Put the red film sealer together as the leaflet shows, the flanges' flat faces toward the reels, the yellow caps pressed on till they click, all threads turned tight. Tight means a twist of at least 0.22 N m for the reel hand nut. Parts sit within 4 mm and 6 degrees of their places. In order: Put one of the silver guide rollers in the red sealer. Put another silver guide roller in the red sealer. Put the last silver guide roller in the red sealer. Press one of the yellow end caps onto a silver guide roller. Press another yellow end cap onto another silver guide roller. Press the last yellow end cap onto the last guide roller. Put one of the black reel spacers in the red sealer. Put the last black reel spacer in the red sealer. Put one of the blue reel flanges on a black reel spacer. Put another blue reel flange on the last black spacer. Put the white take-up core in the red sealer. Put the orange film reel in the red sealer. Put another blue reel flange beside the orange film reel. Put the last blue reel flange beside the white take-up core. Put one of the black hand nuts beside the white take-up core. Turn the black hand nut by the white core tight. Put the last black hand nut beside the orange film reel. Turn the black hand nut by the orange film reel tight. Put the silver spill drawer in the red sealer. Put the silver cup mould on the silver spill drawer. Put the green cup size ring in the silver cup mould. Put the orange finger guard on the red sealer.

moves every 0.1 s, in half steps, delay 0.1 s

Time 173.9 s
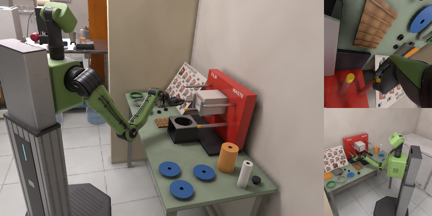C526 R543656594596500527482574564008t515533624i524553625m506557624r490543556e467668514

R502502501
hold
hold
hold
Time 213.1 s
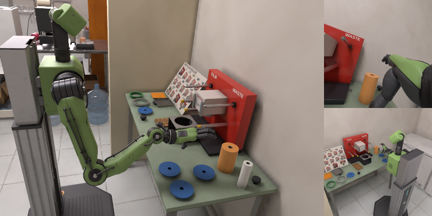C526 R551653475569566529572433482096t515464606i521630607m504631608r488631604e441670436

hold
hold
R504502502
hold
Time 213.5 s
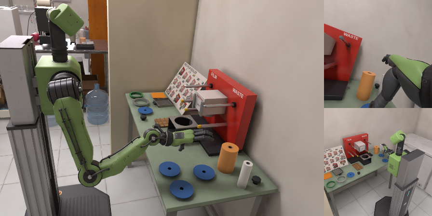C526 R551653475569567529572433482096t515464606i521630607m504631608r488631604e440670436

hold
hold
R480524491493506515500t500503503i500497503m500497503r500497502
R454548481488512532500t500509508i500488509m500489509r500489509
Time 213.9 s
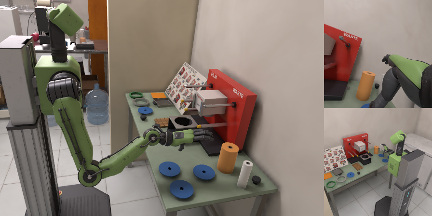C526 R549655473566570526575436482096t515465607i521629608m504630609r488630605e439670435

R439558475483516543500t500512509i500487510m500488510r500488510
R431562473480516548500t500510507i500488508m500488509r500489509
R429558477481516553500t500507504i500495503m500495503r500495504
R431550482481514553500i500497502m500496502r500496502
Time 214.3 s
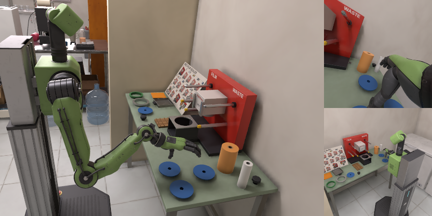C526 R534669467540591509590463479096t515477617i521615619m504616620r488617616e436671436

R443534494485510548500t500499500i500500501m500499500r500498501
R460520502489506539500t500496498i500497502m500497502
R476510505492502527500t500497499i500499501m500500501
R485506504495500515500t500503501m500501500
